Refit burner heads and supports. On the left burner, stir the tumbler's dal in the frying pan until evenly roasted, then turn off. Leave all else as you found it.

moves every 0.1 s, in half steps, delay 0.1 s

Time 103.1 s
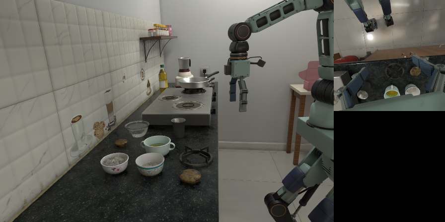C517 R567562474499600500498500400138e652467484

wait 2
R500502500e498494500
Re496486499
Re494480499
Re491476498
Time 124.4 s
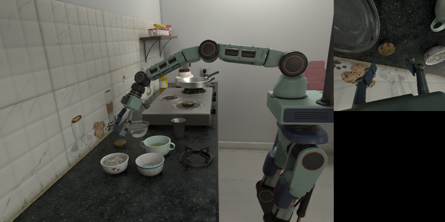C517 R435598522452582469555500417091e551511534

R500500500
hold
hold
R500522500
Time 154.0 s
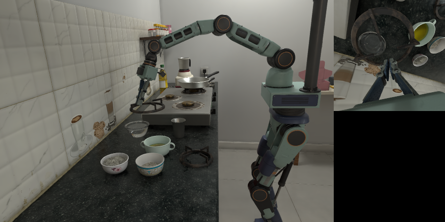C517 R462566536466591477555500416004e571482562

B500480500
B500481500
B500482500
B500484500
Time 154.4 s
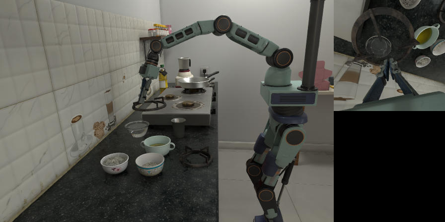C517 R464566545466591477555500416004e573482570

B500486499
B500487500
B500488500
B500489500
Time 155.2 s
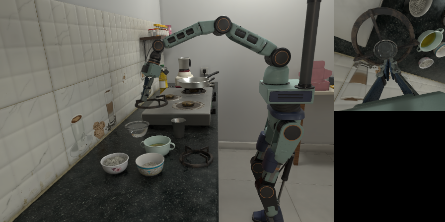C517 R466566554466591477555500416004e575482580

hold
hold
hold
R521498519
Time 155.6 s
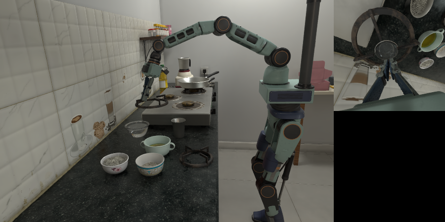C517 R466566555466591477555500416004e575482582

R544498543500498500500
R562494561499496498500
R569496567500494496500
R574498569
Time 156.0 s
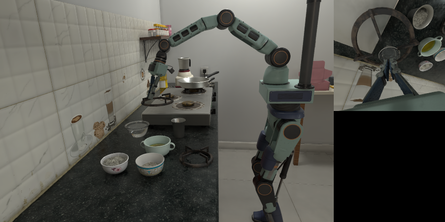C517 R476566565466591477556500417004e581474587

R577498566499498498500
R580498562
R582498563
R583498559
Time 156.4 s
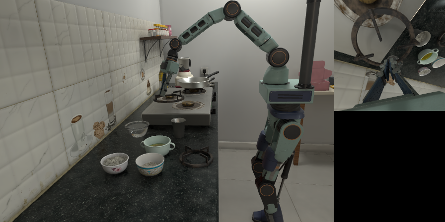C517 R492567579466591476557499418004e592463597

R583498554
R585498554501502497500
R584500552501504497500
R579510545502504499500
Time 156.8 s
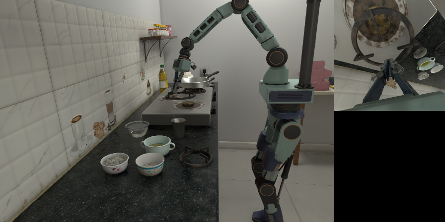C517 R511566591466591477556500417004e605454603

R566522540
R542538524
R515544509
R502532499
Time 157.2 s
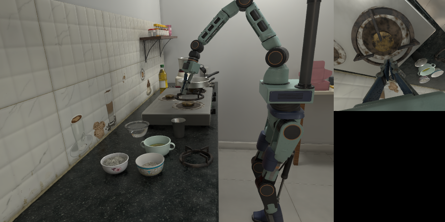C517 R522573598466591477555500417004e613451607

R497510499
R500498500
hold
hold
hold
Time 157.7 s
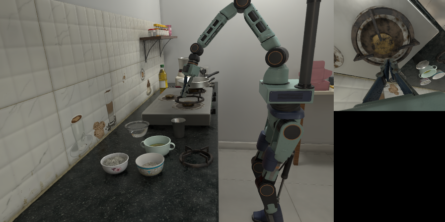C517 R522576598466591478555500417004e610452608

R493512503
R483526505
R486532503
R496528502
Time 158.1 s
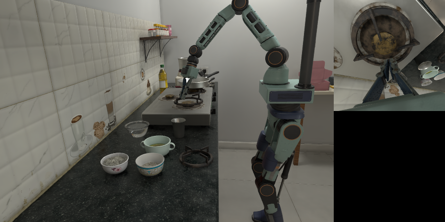C517 R519580599466591477555500417004e608454610

R503524501
R501522502
R500514500
hold
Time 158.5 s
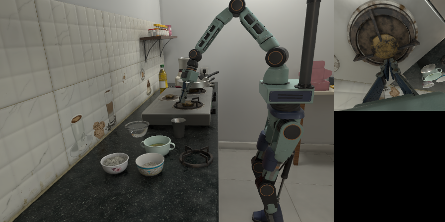C517 R519584599466591478555501417004e604457612

hold
R502506499497500499518
hold
hold
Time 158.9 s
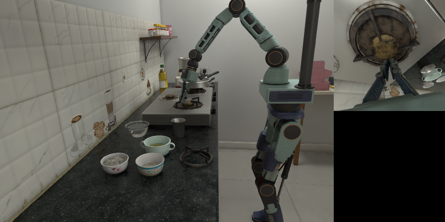C517 R520585599466591477555500417011e604458612

hold
hold
hold
R500484500
R500454500
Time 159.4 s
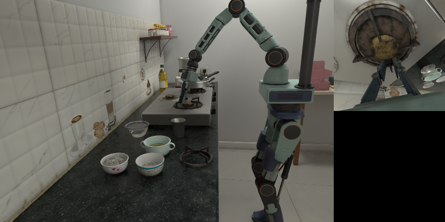C517 R519585599466591477555499417024e604458613

R493438483502500499511
R482448456500500496500
R468470427498500494500
R461490410497500493500
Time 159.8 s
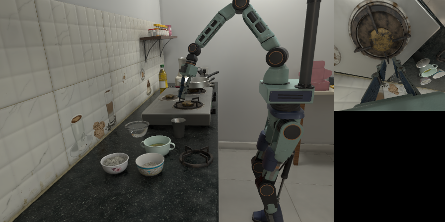C517 R518575594467592477555499417024e607454606

R461500401499498492500
R462500399499498492500
R464500396498498494500
R468500396498500494500
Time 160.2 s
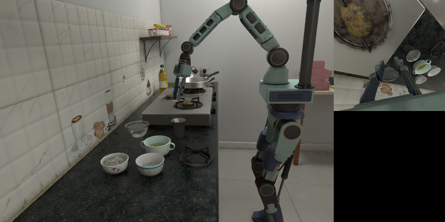C517 R510573574473593475556494417035e599456596

R477500397500500494500
R482498393502500495500
R486500393503500497500
R492500391503500497500
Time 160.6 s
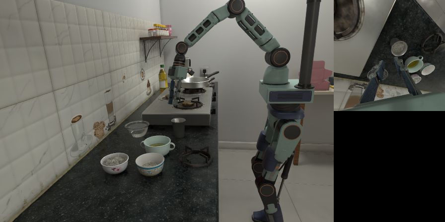C517 R504573551477594475556492417035e593461584

R496500396503500497500
R501500393503500497500
R507500391504500498500
R512500393504500498500
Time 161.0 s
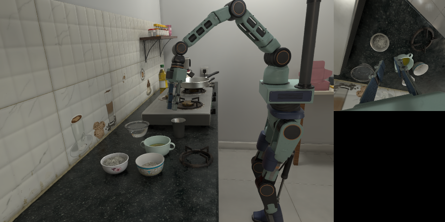C517 R503573527481595478555492417035e589465570

R517498394504500500500
R519500395504500500500
R526500394504500500500
R529502397505500502500
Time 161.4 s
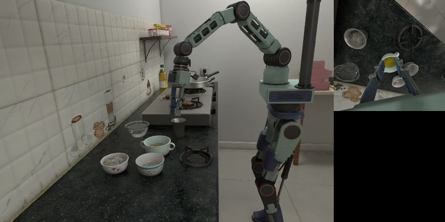C517 R507573504481596481555494417035e590469556

R531510396505500502500
R530524399505502502500
R523548415
R520574433503500501500
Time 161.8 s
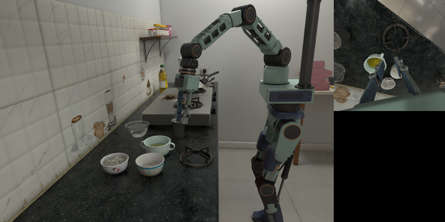C517 R513575482481597485555498416035e592475541

R513584458
R507578480
R500554496
R500526500
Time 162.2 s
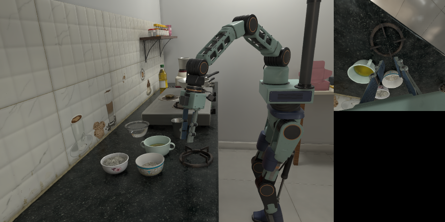C517 R516592471480597487555500416035e591486532

R500504500
hold
hold
hold
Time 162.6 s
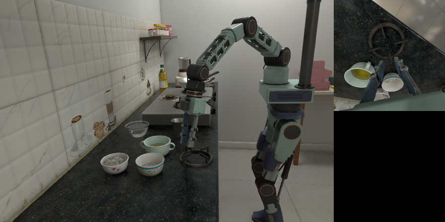C517 R516595471480597486555499416035e590488532

R503520497
R505538496501500502500
R507546495
R505540496
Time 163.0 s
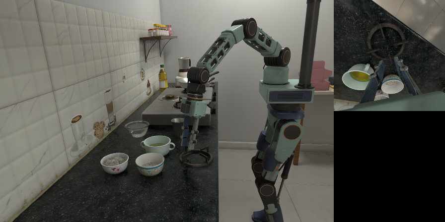C517 R517599471480597486555500416035e590490531

R504538498
R499532498
R500520500
hold
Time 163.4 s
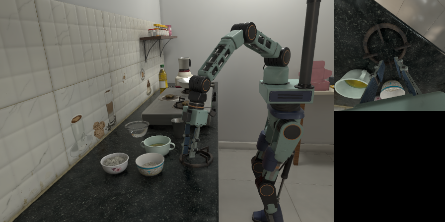C517 R517607470479597487555500416035e589494529

hold
R500498500500500500465
hold
hold
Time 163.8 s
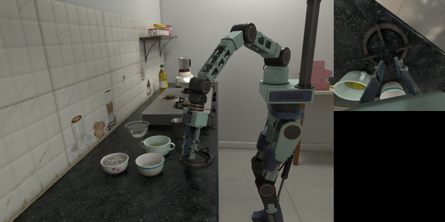C517 R518608470479597487555500416034e589494529

hold
hold
hold
hold
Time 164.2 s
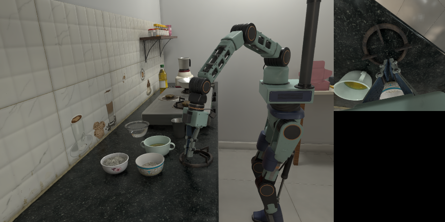C517 R518608470479597487555500416005e589494529

hold
hold
hold
R500480500e509488496
